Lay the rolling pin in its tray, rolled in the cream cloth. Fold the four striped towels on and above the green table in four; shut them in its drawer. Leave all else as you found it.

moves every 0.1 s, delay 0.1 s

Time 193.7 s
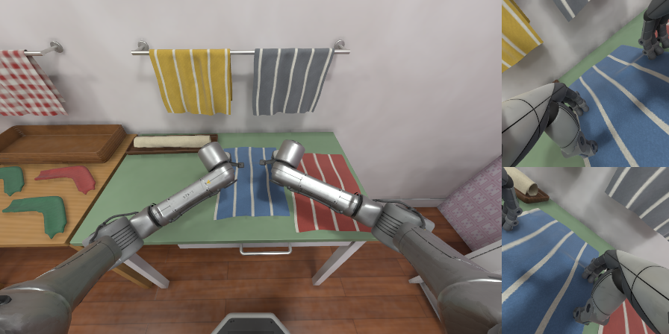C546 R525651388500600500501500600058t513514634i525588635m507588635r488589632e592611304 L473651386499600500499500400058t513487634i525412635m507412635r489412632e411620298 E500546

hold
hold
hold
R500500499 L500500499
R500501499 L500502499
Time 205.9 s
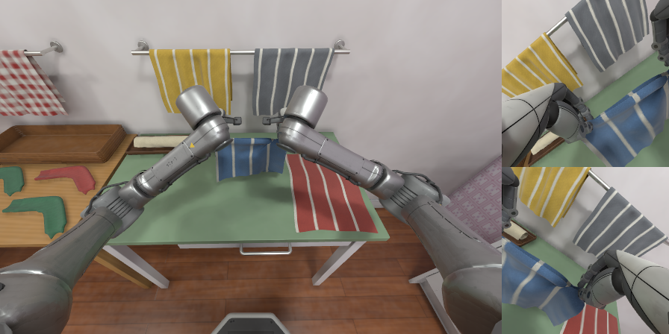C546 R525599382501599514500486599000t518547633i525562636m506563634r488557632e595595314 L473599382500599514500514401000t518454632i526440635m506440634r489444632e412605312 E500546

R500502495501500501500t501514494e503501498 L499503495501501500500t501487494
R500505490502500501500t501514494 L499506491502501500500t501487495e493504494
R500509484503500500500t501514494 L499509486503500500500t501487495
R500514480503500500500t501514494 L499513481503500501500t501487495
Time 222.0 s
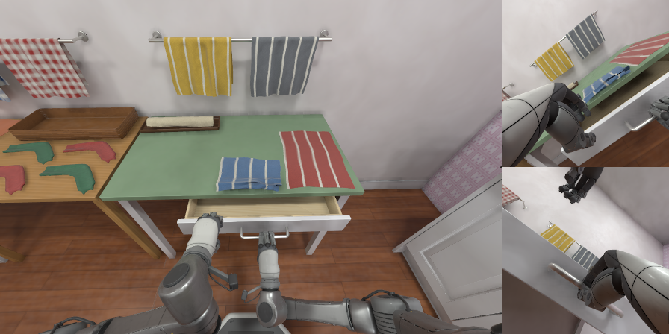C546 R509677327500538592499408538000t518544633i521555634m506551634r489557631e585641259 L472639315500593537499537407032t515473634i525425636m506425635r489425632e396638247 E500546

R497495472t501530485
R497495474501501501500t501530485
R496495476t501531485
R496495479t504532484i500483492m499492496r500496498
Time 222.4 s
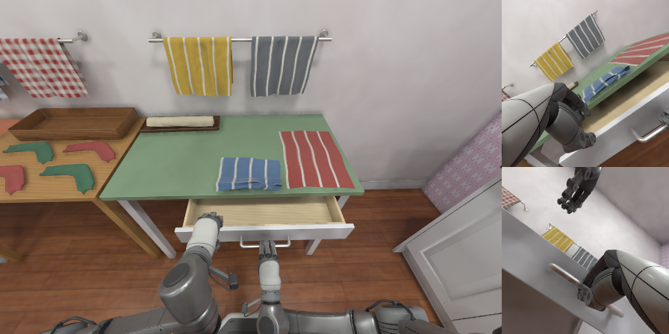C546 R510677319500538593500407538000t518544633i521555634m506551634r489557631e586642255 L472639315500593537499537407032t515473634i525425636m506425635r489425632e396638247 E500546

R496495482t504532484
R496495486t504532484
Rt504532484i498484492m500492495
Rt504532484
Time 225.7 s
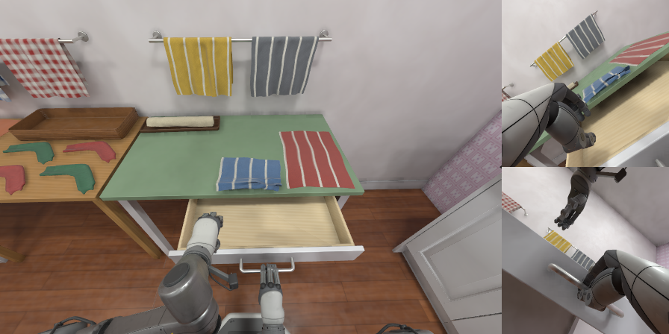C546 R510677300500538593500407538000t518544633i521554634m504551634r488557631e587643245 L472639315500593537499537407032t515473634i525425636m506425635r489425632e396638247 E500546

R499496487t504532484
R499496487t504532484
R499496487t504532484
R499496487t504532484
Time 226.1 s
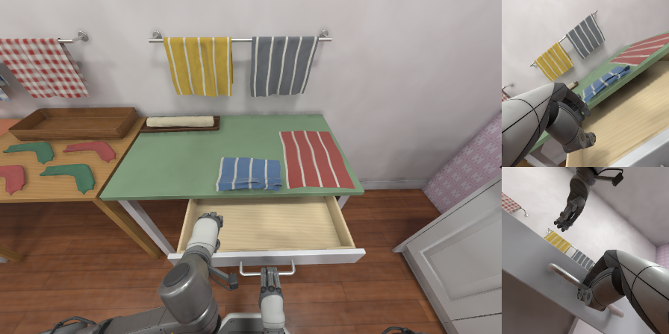C546 R510677297500538593500407538000t518544633i521554634m504551634r488557631e587643243 L472639315500593537499537407032t515473634i525425636m506425635r489425632e396638247 E500546

R499496487t504532484e501501489
R499496488500500501500t504532484e501501488
R499496488t504532484e501500489
R499496487t504532484e500500490
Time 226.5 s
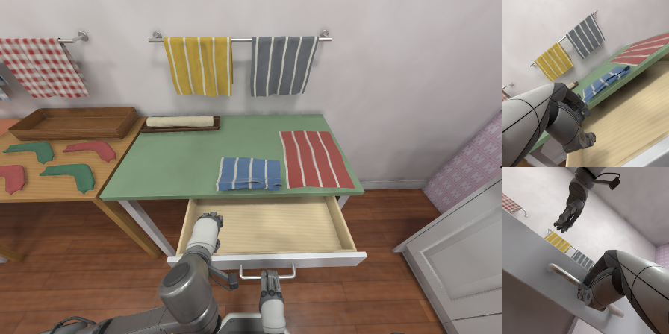C546 R510677295500538593500407538000t518544633i521554634m504551634r488557631e588643240 L472639315500593537499537407032t515473634i525425636m506425635r489425632e396638247 E500546

R499496487t504532484e500500489
R499496487t504532484e500501490
R499496488t504532484e500501491
R499496488t504532484
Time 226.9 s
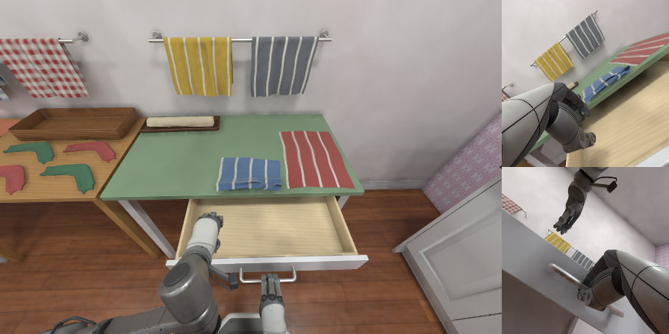C546 R510677292500538593500407538000t518544633i521554634m504551634r488557631e588643237 L472639315500593537499537407032t515473634i525425636m506425635r489425632e396638247 E500546

R499496488t504532484
R499496487t504532484
R499496487t504532484
R499496487t504531484
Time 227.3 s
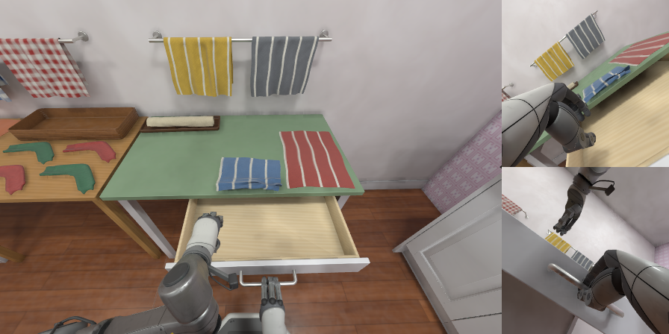C546 R510677290500538593500407538000t518544633i521554634m504551634r488557631e588643236 L472639315500593537499537407032t515473634i525425636m506425635r489425632e396638247 E500546

R499496487t504531484
R499496487t504532484
R500496488t504532484
R500496488t504532484
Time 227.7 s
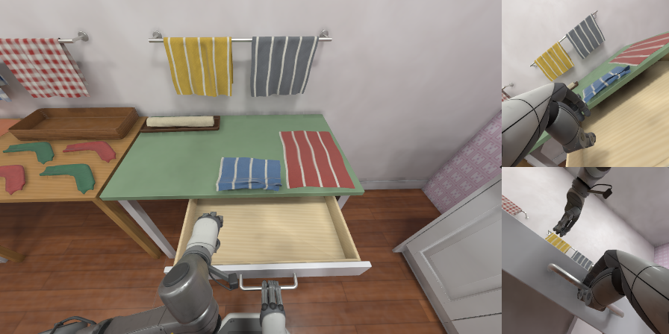C546 R510677287500538593500407538000t518544633i521554634m504551634r488557631e588643234 L472639315500593537499537407032t515473634i525425636m506425635r489425632e396638247 E500546

R500496488t504532484
R500496487t504532484
R500496487t504532484e500499489
R500496487t504532484e500499488
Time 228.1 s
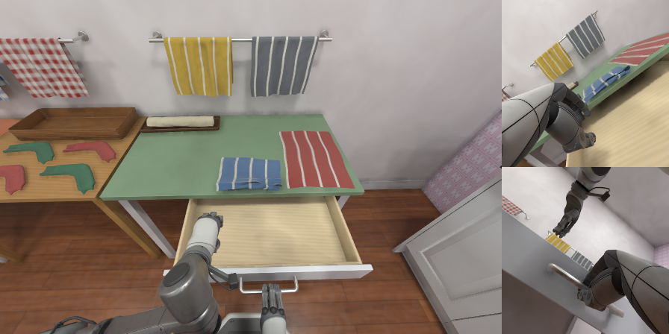C546 R511677285500538593500407538000t518544633i521554634m504551634r488557631e588643232 L472639315500593537499537407032t515473634i525425636m506425635r489425632e396638247 E500546

R500496488t504532484e501499488
R500496488t504532484e501500489
R500496487t504532484e501500490
R500496487t504532484e501499490
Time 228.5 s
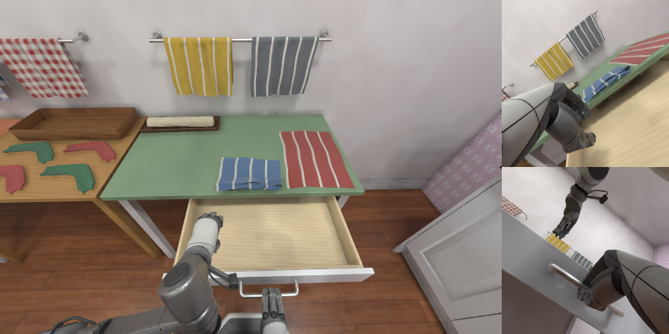C546 R511677282500538593500407538000t518544633i521554634m504551634r488557631e588643229 L472639315500593537499537407032t515473634i525425636m506425635r489425632e396638247 E500546

R500496488t504532484e500499491
Rt504532484e500499493
Rt504532484
Rt504532484
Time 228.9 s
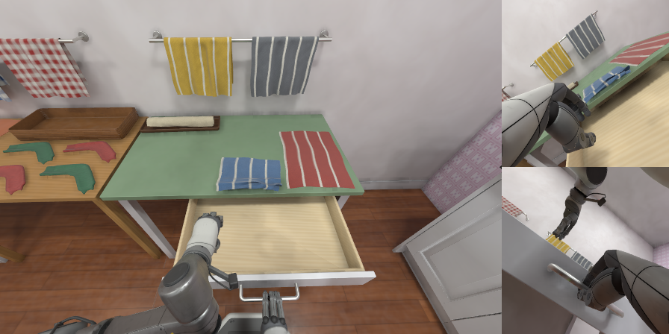C546 R511677281500538593500407538000t518544633i521554634m504551634r488557631e588643227 L472639315500593537499537407032t515473634i525425636m506425635r489425632e396638247 E500546

Rt504532484
R500499499500500500500t504532484
Rt504532484
Rt503531484
Rt503530485
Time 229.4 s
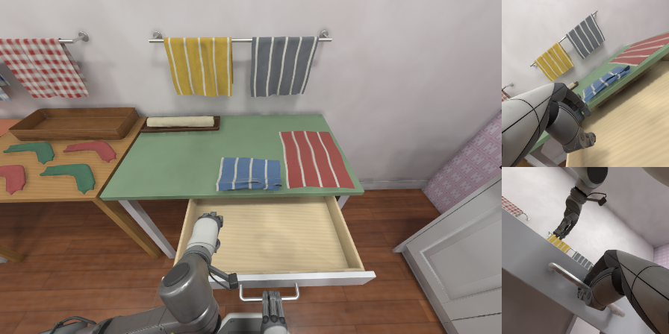C546 R511677281499538593499407538000t518545633i521555634m504550633r488556631e588643228 L472639315500593537499537407032t515473634i525425636m506425635r489425632e396638248 E500546

R500499499500500500500t503530485
Rt503530485
R500499499t506529485m501494497
Rt506529484
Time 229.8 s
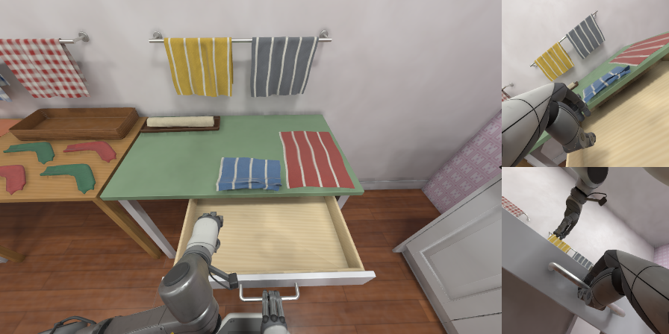C546 R511677282499538593499407538000t518545633i521555634m505549633r489555630e588643228 L472639315500593537499537407032t515473634i525425636m506425635r489425632e396638248 E500546

R500499499500500500500t506528484i500484492
Rt506527484i500485492
R500499499m500494496r500498499
Rt506526485i503486493
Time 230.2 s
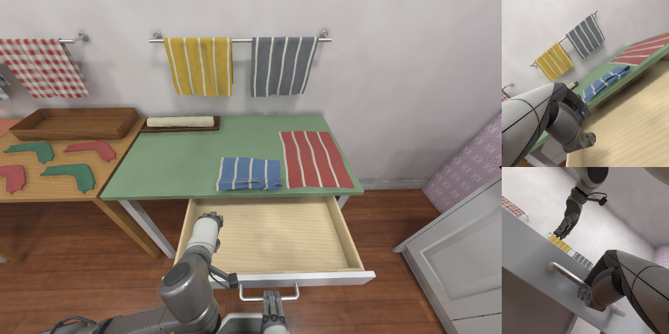C546 R511677282499538593499407538000t518546632i518555634m505549633r489555630e588643228 L472639315500593537499537407032t515473634i525425636m506425635r489425632e396638248 E500546

Rt505522487i503487493
Rt502507495i502497499m501498499r500499500
Rt499494499i497505501m500501500r500501500
Rt499494500i498506502m500501501
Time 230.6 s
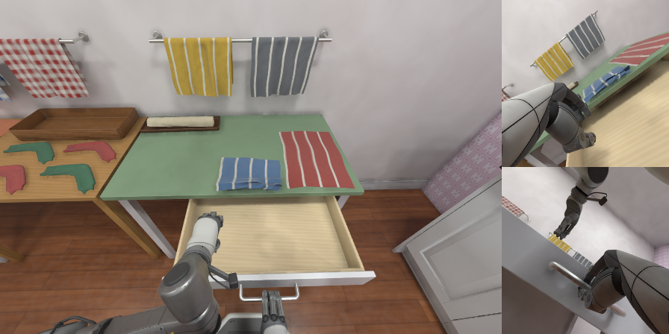C546 R511677282499538593499407538000t518544630i522557634m505548632r488555630e588643229 L472639315500593537499537407032t515473634i525425636m506425635r489425632e396638248 E500546

Rt499494500i498506502m500502501r500502500
Ri498503500m500502500
Rt499496501i499502500m500505500r500504500
Rt499494502i500506500m500510501r500508501
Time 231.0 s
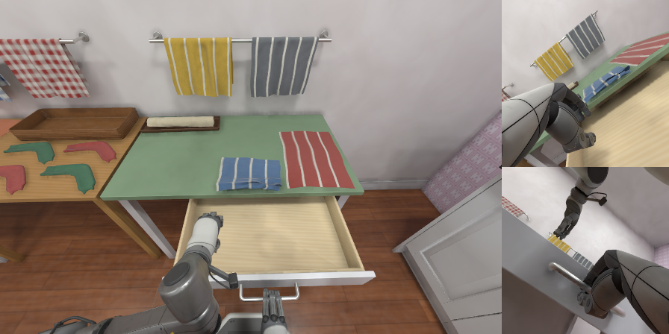C546 R511677282499538593499407538003t517538630i519562635m505551633r488558630e588643228 L472639315500593537499537407032t515473634i525425636m506425635r489425632e396638248 E500546

Rt498490503i501510501m500515502r500510501
Rt498488502i503513501m500517502r500510500
Ri503510500m501509500r500511500
Rt499496501i504505500m502509501
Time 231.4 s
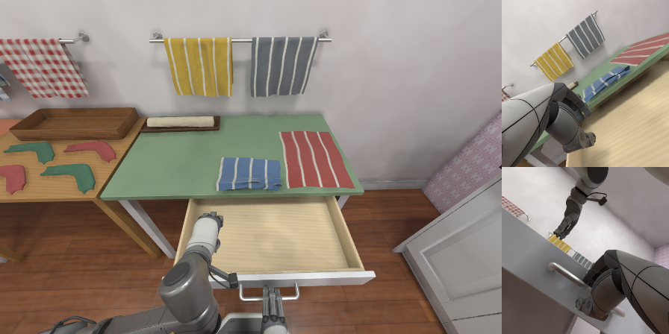C546 R511677282499538593499407538030t515526633i522575636m505569635r488570631e588643228 L472639315500593537499537407032t515473634i525425636m506425635r489425632e396638248 E500546

Ri503501500
Rt500501501i502499500
Rm500502500
hold
hold
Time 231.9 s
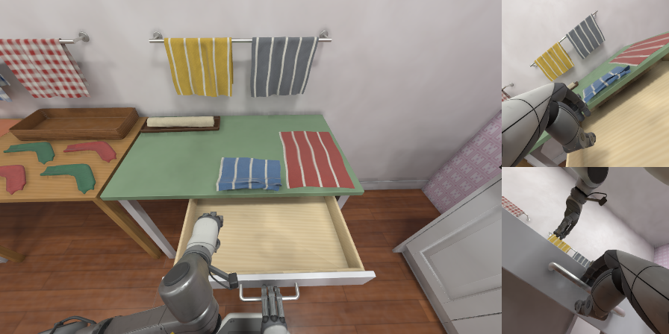C546 R511677282499538593499407538033t514526634i525576636m506575636r488575631e588643228 L472639315500593537499537407032t515473634i525425636m506425635r489425632e396638248 E500546

R500494488500501501500t500501500i500499500 L500498502m500499500r500499500
R500490478499501501500 L500498504499501500500
R500492481e502497476 L500498503
R500497492e500496471
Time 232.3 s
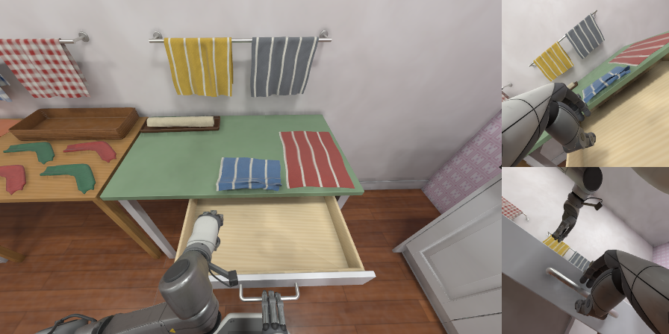C546 R511675276500539592500408539032t515527634i525575636m506575635r488575631e589643223 L472639317501593536498536407033t515474634i525425636m506425635r489424632e396637249 E500546

Re498495468
R501498498e497495469 L500498500t500501500i500499500m500499500r500499500
R502492492499500501500e501492469 L500497506499501500500
R503484486497500501500t500499500i500501500m500501500r500501500e507490473 L500495514497503500500
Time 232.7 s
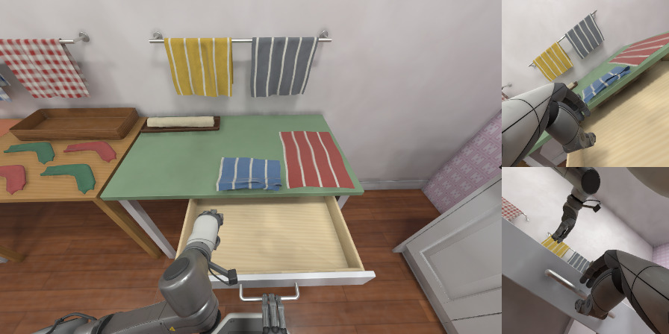C546 R511674275500539592501408539032t515527634i525575636m506575635r488575631e588640210 L472639318501593536498536407034t515474634i525424636m506424635r489423632e396637251 E500546

R507470489495500500500r500502500 L500492523496506501500t500502500i500498500m500498500r500498500
R513458498494500500500r500501500 L500490531495508501500i500499500m500499500r500499500
R517448506494500500500t500498500i500501500m500502500r500502500 L501489537495509501500t499503500i500497500m500497500r500497500e491484540
R518446510494500500500t500499500m500501500r500501500 L501489539495509500500t500501500i500499500m500499500r500499500e490481541
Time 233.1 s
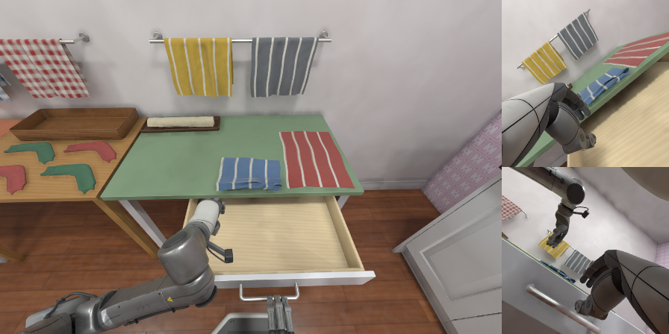C546 R515659273500547588501412547034t514525634i525576636m506576636r488577631e598634203 L472636329503596529488529405037t514476634i525422636m506422635r489422632e393633263 E500546

R515453513493500500500t500498500i500502500m500502500r500502500 L501490537495510500500t499503500i500497500m500497500r500497500e489479537
R511462516492499500500t500499500i500501500m500501500r500501500 L501491535496510501500t500501500i500499500m500499500r500499500e489478532
R507469525492499500500t500497500i500503500m500502500r500502500 L502493532497512501500t499504500i500497500m500497500r500497500
R506474536492498500500t500499500i500501500m500501500r501500500 L502494531497513501500t500501500i500499500m500499500r500500499
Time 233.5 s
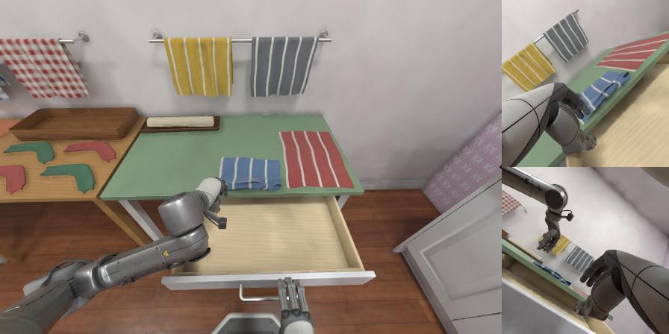C546 R520643280499558582500418558038t514524634i525578636m506578636r488579631e605630202 L473633344505597522474522406042t514478634i525420636m506420635r489419632e389624277 E500546

R505478546491498500500t500497500i500503500m500503500r500503500 L503495530497513501500t499504500i500497500m500497500r500497500
R504480553490498500500t500499500i500500499m500501500r500501500e494513526 L504496530497513501500t500501500i500499500m500499500r500499500
R503482557490498500500t500497500i500503500m500503500r500503500e489517535 L505497528497513501500t499503500i500497500m500497500r500496500
R503484558491497500500t500499500i500501500m500500499r500501500e487518542 L504497527497513501500t500501500i500499500m500499500r500499500
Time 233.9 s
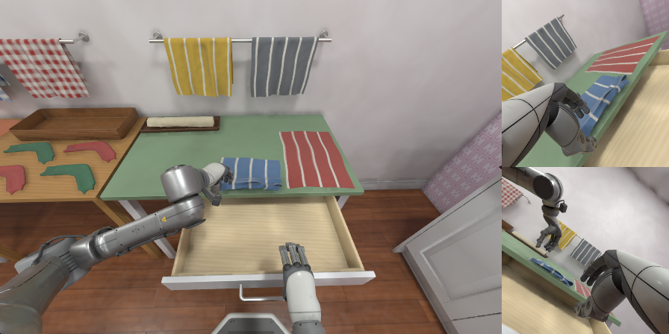C546 R522635300497569572498428569042t514522634i525580635m506580636r489581631e603634211 L475631356507599516456517412047t513481634i525418636m506417635r489417632e386614288 E500546

R502487553491497499500t499497500i500503500m500503500r500503500e489515545 L504497526497514501500t499503500i500497500m500497500r500497500
R501490547491495499500t500499500i500501500m500501500r500501500e493510548 L505498525498514501500t500501500i500499500m500499500r500499500
R500492542491492498500t500497500i500503500m500503500r500503500e503503551 L506498524499513501500t500503500i500497500m500497500r500497500
R500494538491489497500t500499500i500501500m500501500r500501500e512496555 L507499523499513501500t500501500i500499500m500499500r500499500
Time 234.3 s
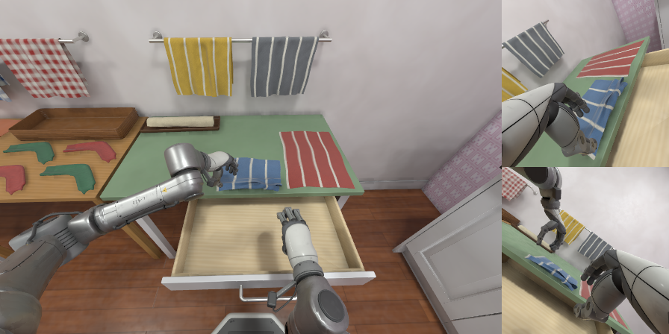C546 R522632320493578562491437578047t513519634i525582636m506582635r489583631e601638230 L477631366507599511440513421052t513483634i525415636m506415636r489414631e385605296 E500546

R499495536491487496500t500497500i500502500m500502500r500503500e518488558 L508499524499513501500t500503500i500497500m500498500r500498500
R498495535491486495500t500499500m500501500r500501500e521482559 L509499523499513501500t500501500i500499500
R496495534491486496500t500498500i500502500m500502500r500502500e521477559 L510499522499513502500t500502500i500498500m500498500r500498500
R496496533491486496500t500499500i500501500m500501500 L510499521499512502500m500499500r500499500
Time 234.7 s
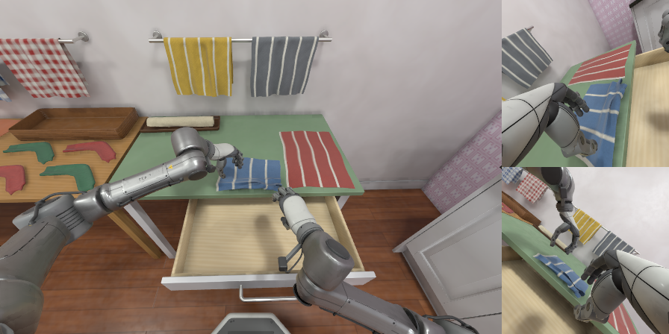C546 R521630334487586550472449581051t513517634i525584636m506584635r489585631e608632253 L481631376507600507426510434056t513485634i525413636m506413636r489412631e388597305 E500546

R495497532491486496500t500498500i500502500m500502500r500502500 L510499521499512501500t500502500i500498500m500498500r500498500
R495497531491486496500t500499500i500501500m500501500r500501500 L510499520499513501500i500499500m500499500r500499500
R494496530491486496500t500498500i500502500m500502500r500502500 L510498519499513501500t500502500i500498500m500498500r500498500
R493496529491486496500t500499500i500501500m500501500r500501500 L510498518499513502500i500499500m500499500r500499500
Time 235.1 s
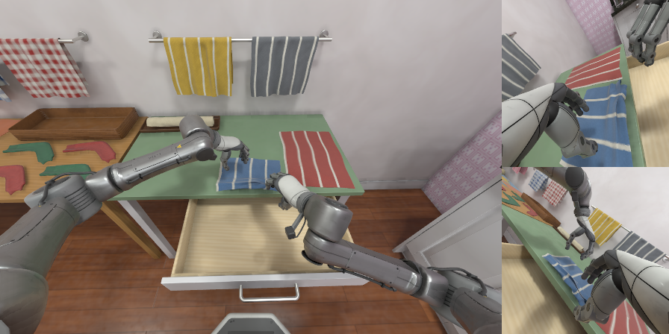C546 R518630346484592535453461580054t513516634i525586636m506586635r489587631e615619273 L485631384505600504415507448059t512487634i525411636m506411635r489411631e393590313 E500546

R493497527491486496500t500498500i500502500m500502500r500502500 L510498516499513502500t500502500i500498500m500498500r500498500
R493498525491486497500i500501500m500501500r500501500 L509498515499512502500m500499500r500499500
R493498523493486497500t500498500i500502500m500502500r500502500 L508498514499511501500m500499500r500499500
R492498521494486496500i500501500m500501500r500501500 L508499513500510501500t500501500m500499500r500499500
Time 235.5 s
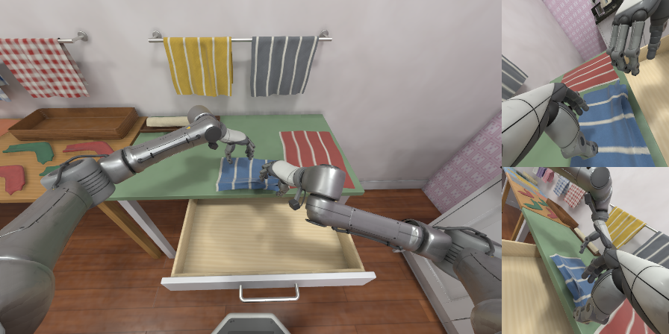C546 R515629356483596521436473572058t513514634i525588636m507588635r488589631e618604289 L488631391503600501407503464063t512489634i525410636m506410635r489409631e401584320 E500546

R491500520496485495500t500498500i500502500m500501500r500501500 L507500512500509501500
R491501520497484495500i500501500m500501500 L506501511500509501500t500501500i500499500
R490503519498484496500i500501500r500501500 L506502511500508500500
R489503518498484496500t500499500i500501500m500501500 L506504511500508500500
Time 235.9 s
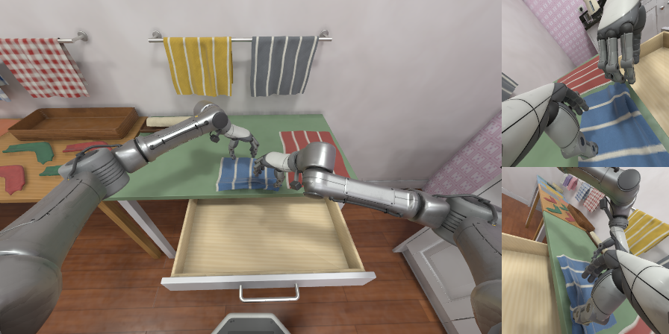C546 R511630363486598512420481557061t512512634i525589636m507589635r488589631e616591301 L491632396502600501403502476064t512489634i525409636m506409635r488408631e409581324 E500546

R488505517498484495500t500499500m500501500r500502500e485469530 L506505511500508501500
R487505516498484495500t500499500i500501500m500501500e482469530 L506506510501508501500m500499500r500499500
R487506515498484495500t500499500i500501500m500501500 L506507509501508501500
R486506514498484496500t500499500i500501500m500501500 L506507508500508501500
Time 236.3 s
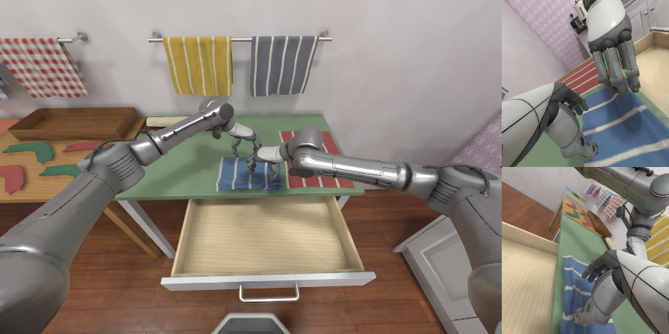C546 R506633370491599507408489538062t512512634i525590636m507590635r488591631e610579313 L494634400502600500401502488065t512489634i525409636m506408635r488408631e419580327 E500546

R485507513498484495500t500499500i500501500m500502500r500501500 L505508507500508501500
R484508511498485495500t500499500i500501500 L505508506500508501500t500501500i500499500
R485508509498486496500t500499500i500501500 L504508505500508501500
R487507506499487496500 L503507504501507501500
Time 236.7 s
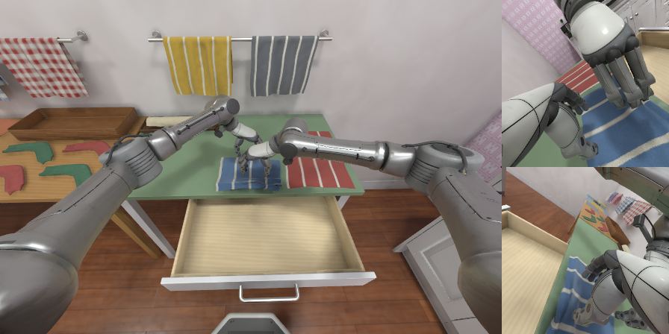C546 R501636375496600502402496517065t512511634i525591636m507592635r488592631e599574321 L496638404500600500400500499066t512490634i525408636m506408635r488408631e431578330 E500546

R490505504499490497500 L503505501501505500500
R493503502500493498500 L502503499500503500500
R496502500500496499500
R498500499 L500499498
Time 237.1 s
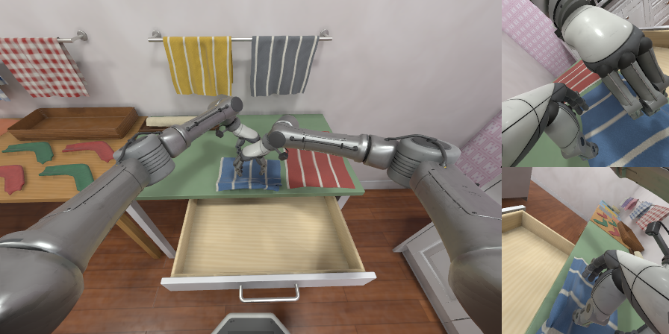C546 R498638376499600501400499506065t512510634i525591636m507592635r488592631e592573324 L497640404500600500400500505066t512490634i525408636m506408635r488408631e436577330 E500546

hold
hold
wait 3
R500499499 L499498497
hold
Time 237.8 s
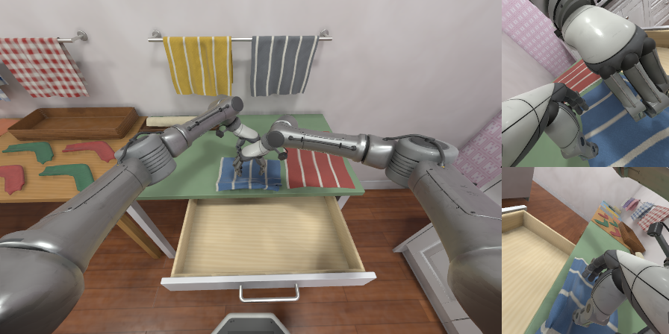C546 R498638376499600501400499506065t512510634i525591636m507592635r488592631e592573324 L497640405500600500400500505066t512490634i525408636m506408635r488408631e436577330 E500546

hold
hold
R499505500500499500500 L500503497
R499511501500498500500 L500509497501499500500
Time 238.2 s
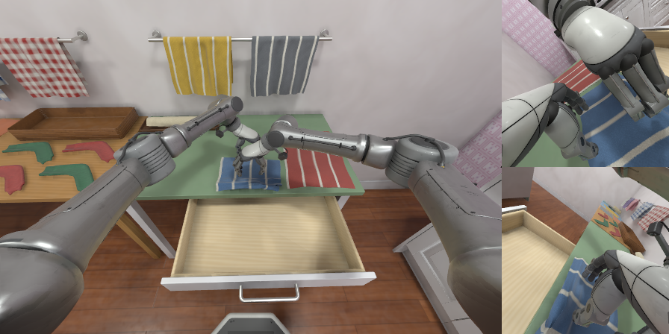C546 R498639377499600501400499505065t512510634i525591636m507592635r488592631e591574324 L497641404500600500400500505066t512490634i525408636m506408635r488408631e436577330 E500546

R498515501500498499500 L500512498501498500500
R498514501500498499500 L500512498500497501500
R498514501500497499500 L500511498
R499514502500497500500 L500511498500498500500
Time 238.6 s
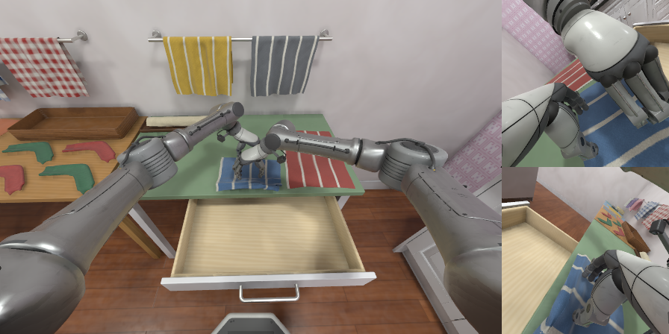C546 R497645378500600500400500502065t512510634i525591636m507592635r488592631e588577324 L497646404499600500400499501066t512490634i525408636m506408635r488408631e438580329 E500546

R499514502500497500500 L501511498501498500500
R498513501 L501511497501498500500
R499508500 L500506497500498500500
R499502499
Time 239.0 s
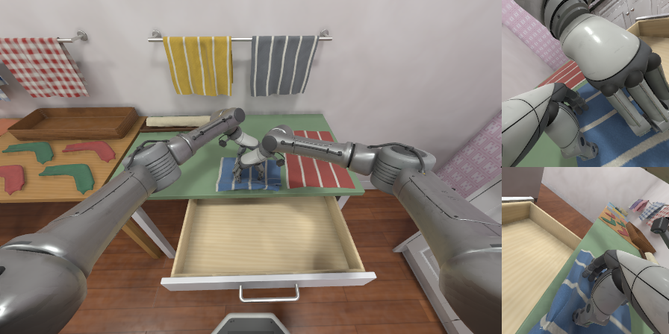C546 R497651378500600500400500499065t512510634i525591636m507592635r488592631e585580324 L498651404500600500400500499066t512490634i525408636m506408635r488408631e439582328 E500546

hold
R500498499500499500500
R500499499
L499499498
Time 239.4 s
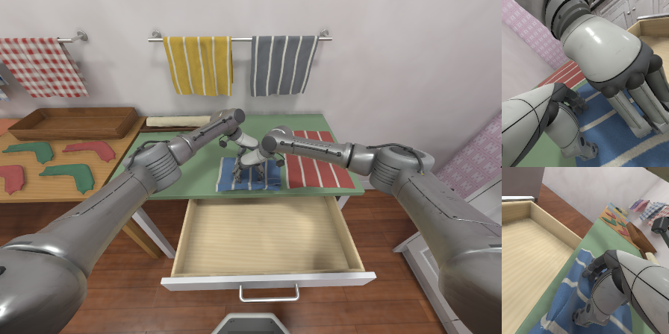C546 R497651379500600500400500498065t512510634i525591636m507592635r488592631e585580325 L498651405500600500400500498066t512490634i525408636m506408635r488408631e439582329 E500546

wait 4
L500498497
hold
hold
L499498497
